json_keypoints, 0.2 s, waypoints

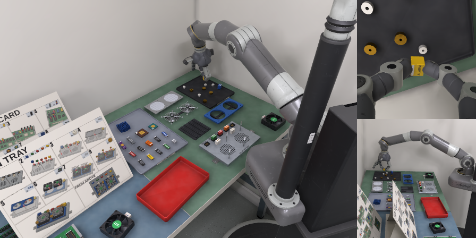R 801 90 77, 10 -20 -97, 99 5 10, 11, tips 0 -17 175, 30 102 173, 0 17 177, -30 102 173. Base. Camera -482 576 885, 75 -19 -63, -27 -96 -3
{"arm": {"points": [788.2, 114.8, 194.2, 785.3, 89.6, 75.8, 816.2, 91.1, 78.9], "thumb": [0.0, -17.0, 175.3], "index": [30.3, 102.4, 172.9], "middle": [0.0, 17.4, 177.2], "ring": [-30.3, 101.8, 173.3]}, "base": [0.0, 0.0, 0.000]}

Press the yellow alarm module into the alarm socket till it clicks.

{"arm": {"points": [760.4, 116.6, 202.5, 755.4, 91.9, 84.7, 775.4, 87.4, 86.6], "thumb": [0.0, 6.8, 163.7], "index": [30.3, 98.0, 175.5], "middle": [0.0, -19.5, 157.4], "ring": [-30.3, 97.7, 175.2]}}
